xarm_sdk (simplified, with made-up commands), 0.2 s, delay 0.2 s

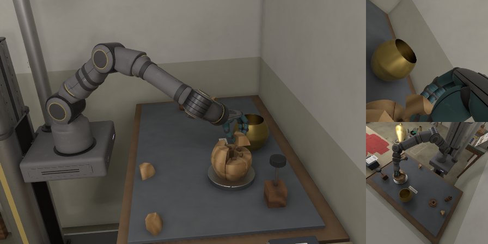R 612 -166 150, 27 7 -96, 78 57 26, 25, tips 13 19 104, 18 57 105, 4 58 105. Base. Camera 415 -1100 694, 3 89 -46, 100 -6 -5
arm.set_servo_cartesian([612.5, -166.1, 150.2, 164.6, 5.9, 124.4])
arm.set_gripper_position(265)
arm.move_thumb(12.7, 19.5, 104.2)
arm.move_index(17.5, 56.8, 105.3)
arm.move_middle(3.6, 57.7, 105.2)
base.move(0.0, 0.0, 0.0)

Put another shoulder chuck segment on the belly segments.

arm.set_servo_cartesian([611.9, -166.2, 133.4, 164.5, 6.5, 125.1])
arm.set_gripper_position(110)
arm.move_thumb(13.8, 33.2, 101.1)
arm.move_index(17.8, 48.6, 102.8)
arm.move_middle(3.7, 52.9, 103.8)
